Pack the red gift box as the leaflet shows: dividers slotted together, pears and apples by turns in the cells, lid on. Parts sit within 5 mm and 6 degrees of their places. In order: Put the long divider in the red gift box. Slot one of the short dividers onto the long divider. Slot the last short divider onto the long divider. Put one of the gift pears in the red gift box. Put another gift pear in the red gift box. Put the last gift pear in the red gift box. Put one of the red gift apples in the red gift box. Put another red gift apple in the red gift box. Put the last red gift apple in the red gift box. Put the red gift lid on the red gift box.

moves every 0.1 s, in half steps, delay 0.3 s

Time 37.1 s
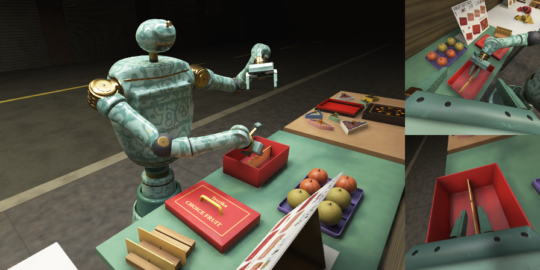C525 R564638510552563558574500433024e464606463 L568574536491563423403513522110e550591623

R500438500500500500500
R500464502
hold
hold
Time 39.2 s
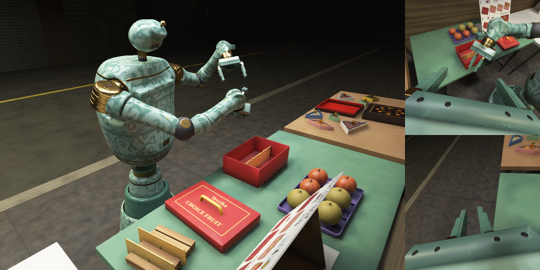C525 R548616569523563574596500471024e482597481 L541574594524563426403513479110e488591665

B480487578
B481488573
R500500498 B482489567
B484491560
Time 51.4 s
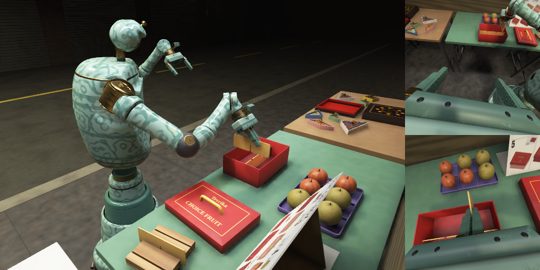C525 R560620489552572454435499424002e487604462 L475574643560563451429513431110e391591675

R547506543
R533504527
R516500510
R506498500
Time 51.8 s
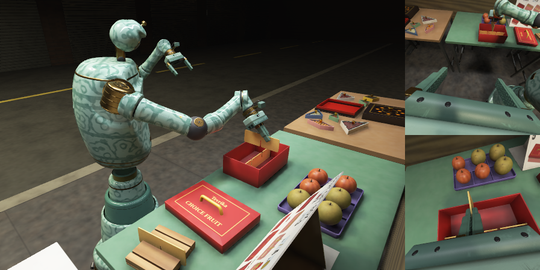C525 R573623505552571452433499426002e494596480 L475574643560563451429513431110e391591675

hold
hold
R494512498
R488526500498502498500
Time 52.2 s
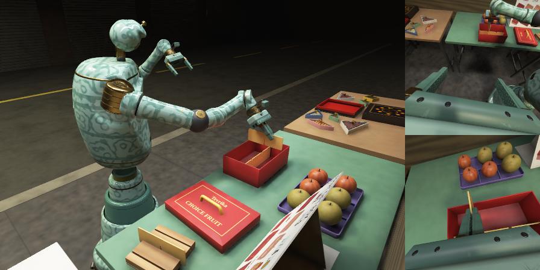C525 R578623509553571453434500425002e495592486 L475574643560563451429513431110e391591675

R490540500
R496548500
R498558498
R500554498
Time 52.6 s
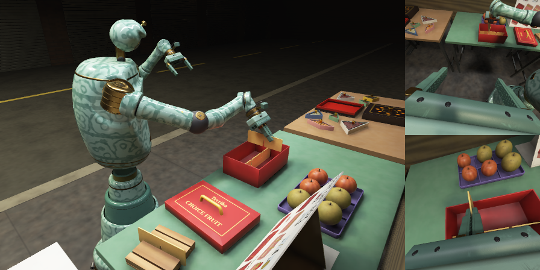C525 R577626509553570452433500425002e494594486 L475574643560563451429513431110e391591675

R500552500
R500552500
R500546500
R500536500
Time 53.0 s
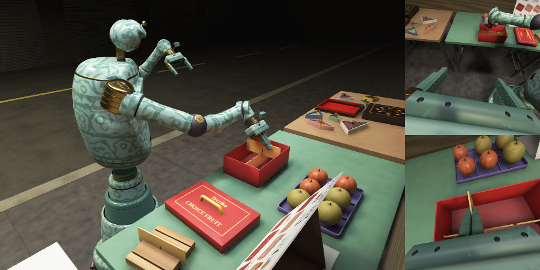C525 R576637509553570452433500426002e493598487 L475574643560563451429513431110e391591675

R498520500
hold
hold
hold
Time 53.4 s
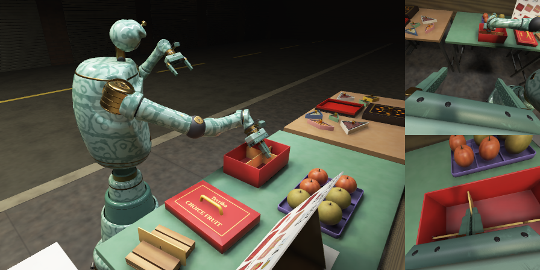C525 R576647509553570452433500426002e492600489 L475574643560563451429513431110e391591675

R500500500498500500522
hold
hold
hold
R498486498
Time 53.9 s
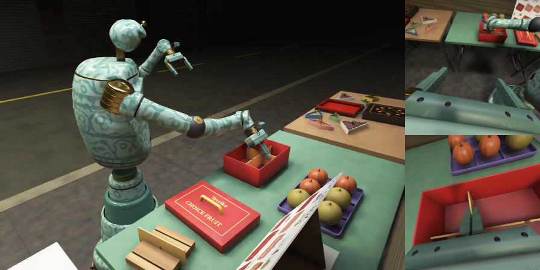C525 R576648509552570452433500426013e491600489 L475574643560563451429513431110e391591675

R498466500
R500444500
R500424498
R500414500
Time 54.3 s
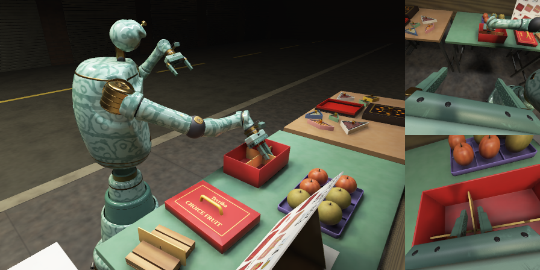C525 R576647509553570452433499426024e491600489 L475574643560563451429513431110e391591675

R498412500
R498420500
R500428500
R500452500
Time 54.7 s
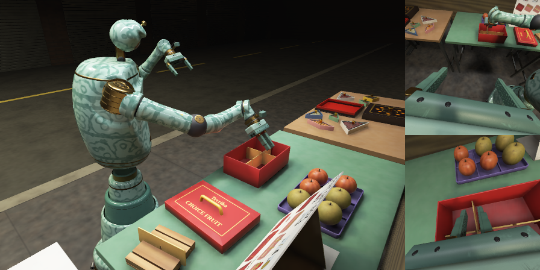C525 R576633509553570452433500426024e493597486 L475574643560563451429513431110e391591675

R500476498
hold
hold
hold
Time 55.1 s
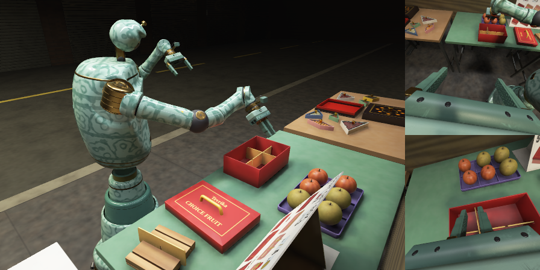C525 R576618509553570452433499426024e495592486 L475574643560563451429513431110e391591675

R498494500 L498494500
R498478500e494486506 L498480500e494478500
R498460500e488472514 L496462498e492458500
R496446500502500498500e486462520 L496448498e492446502
R496446500e486460520 L496448498e492444502
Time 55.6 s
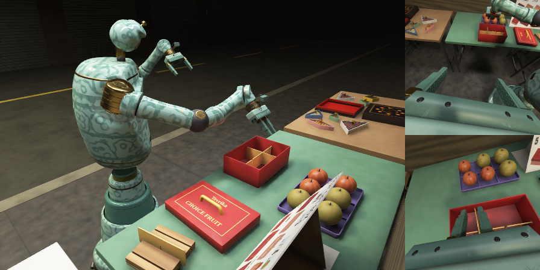C525 R576617509553570452433499426024e495592486 L475573643560563451429513431110e392591675

R500450500500500500500e488456520 L500450500e492444502
R502460500e488458518 L502458500e492450500
R500466500e488462518 L502464500e492456500
R498478500e486468516 L500476500e492468496
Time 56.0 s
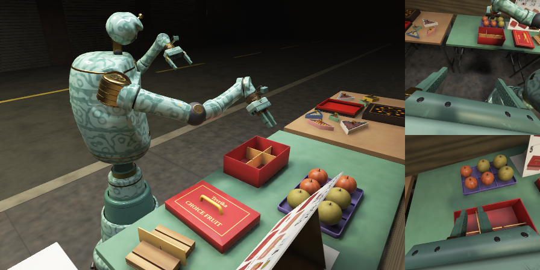C525 R576607509553570452433501426024e492585490 L474564643560563451429513431110e390580675

R500492500e490486512
R500500500
hold
hold
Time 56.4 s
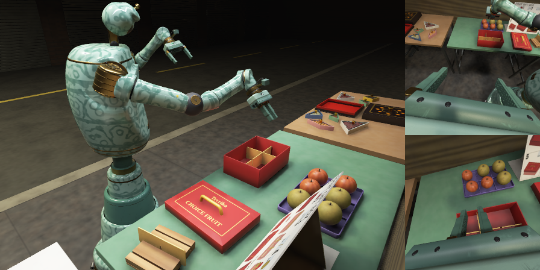C525 R576600509553570452433500426024e489576494 L474556643560563451429513431110e389571675

hold
R481494478500500500510
R463492455
R448492433500498500500
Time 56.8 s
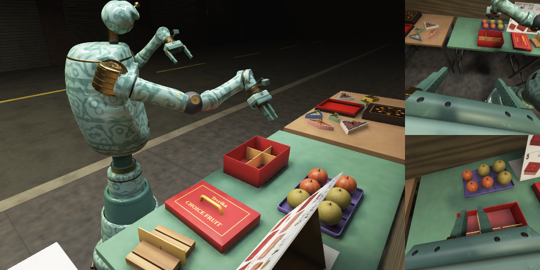C525 R576600509553570452433500426024e489576494 L475556643560563451429513431110e388571675

R438490419
R432488412500498502500
R432488412498496502500
R432488412
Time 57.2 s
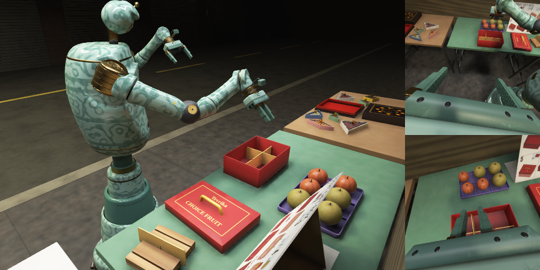C525 R570599501553570453434500425024e486586486 L475556643560563451429513431110e388571675

R430488410500498500500
R430488410500498502500
R430490410498498502500
R430492412498498502500
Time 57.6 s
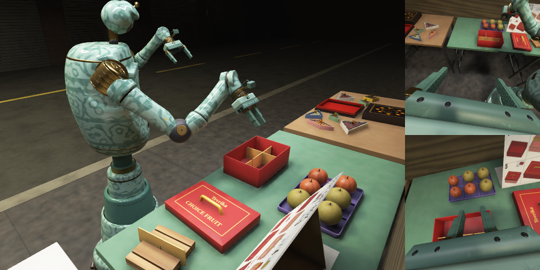C525 R556597483555570454436500423034e477599473 L474556643560563451429513431110e388571675

R432494412500498500500
R432498410500498500500
R430502410500498502500
R430508412500496502500
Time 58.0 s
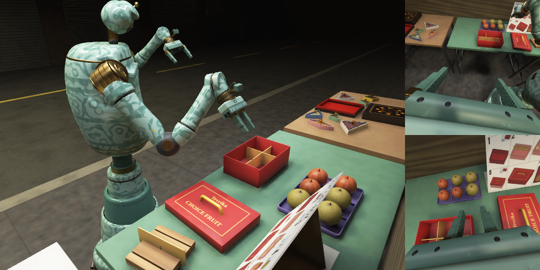C525 R541595464556570456438500422034e466607463 L474556643560563451429513431110e388571675

R430512412
R432516412500498502500
R432520414500496502500
R434524416
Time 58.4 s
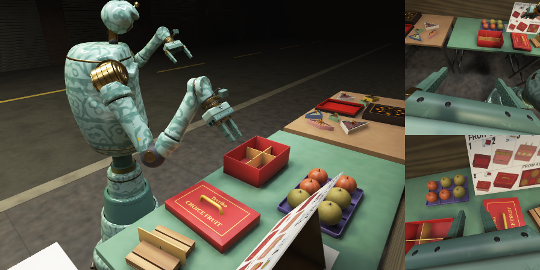C525 R527595446557571458440500420034e453612451 L474556643560563451429513431110e388571675

R436526416500496500500e391496459
R436528416500496500500e392502481
R434532416e398504498
R436536416498498500500e406504510
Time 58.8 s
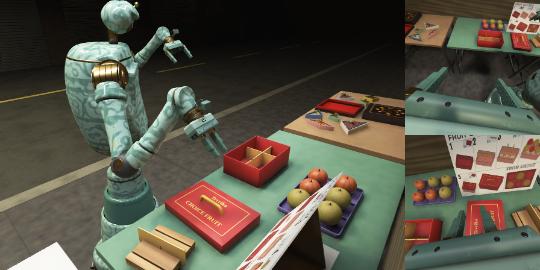C525 R512600428557571459442500419034e432611436 L474556643560563451429513431110e388571675

R438538419498496500500e416504518
R438544421e425504524
R438550423500498500500e433502528
R442558427500496500500e443502531
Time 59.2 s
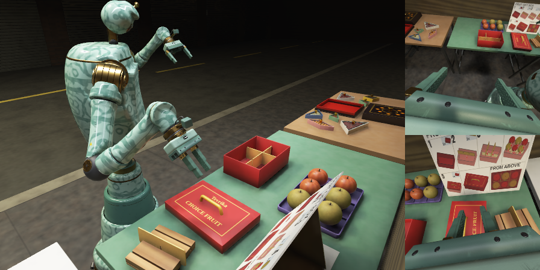C525 R499607410558571461444500417034e410612435 L474556643560563451429513431110e388571675

R446564431e455504529
R453566441498498500500e467506527
R463566453
R473558465e476494509
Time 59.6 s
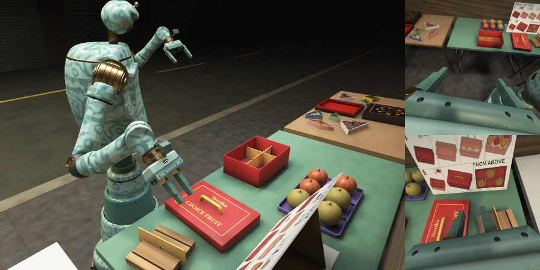C525 R486617394560571463447501415034e396612440 L474556643560563451429513431110e388571675

R481546478e474486495
R490524488 L500500500
hold
hold
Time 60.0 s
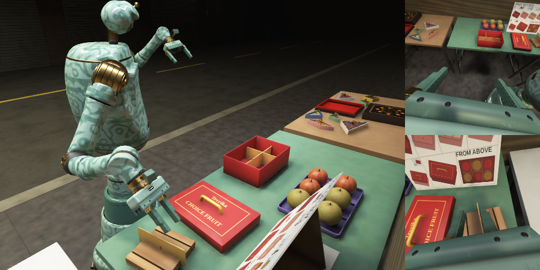C525 R478631383560571463448500415034e389612444 L474556643560563451429513431110e388571675

R500500502
hold
hold
R502520500e492492494
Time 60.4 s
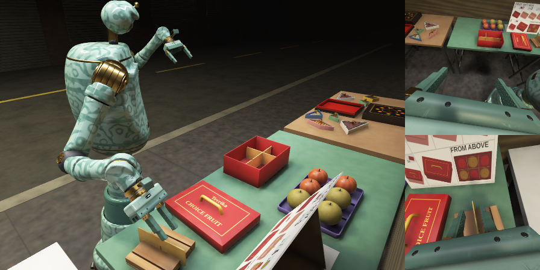C525 R476634382560571463448500415034e387611444 L475556643560563451429513431110e389571675

R502540500e486486490
R500550498500500502500e486486490
R498550498500500502485e488486490
R500542498e488484488
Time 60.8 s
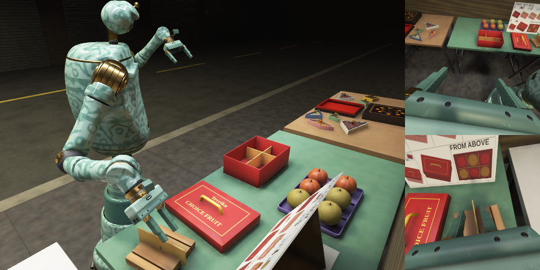C525 R477637382560571463448500415034e387611443 L475556643560563451429513431110e389571675

R500532498e488484486
R500518500
R498506500
hold
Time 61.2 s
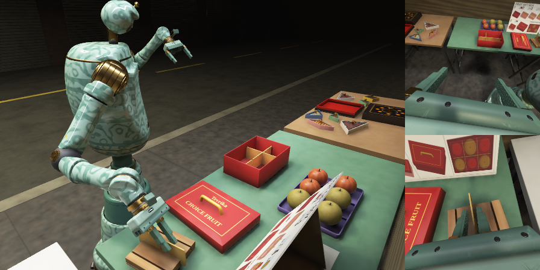C525 R477646381559572463448500415019e384607441 L474556643560563451429513431110e388571675

R500498500500500500481
hold
hold
hold
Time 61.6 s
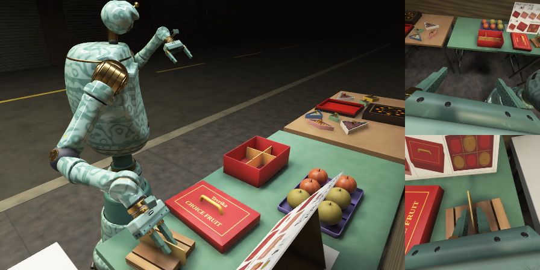C525 R476648381559572463448500415019e383606440 L474556643560563451429513431110e389571675

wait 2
R500470500e485472476
R500440500e477454461
R500416502502498500500e479452461
R504402506e487458466
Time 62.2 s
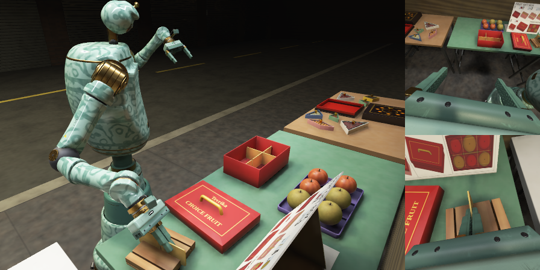C525 R476648381559572463447500415002e383606440 L474556643560563451429513431110e388571675

R517402522e499470470
R533416543500502500500e515482472
R550448565500504500500e531500479
R562478579500504500500e546516483
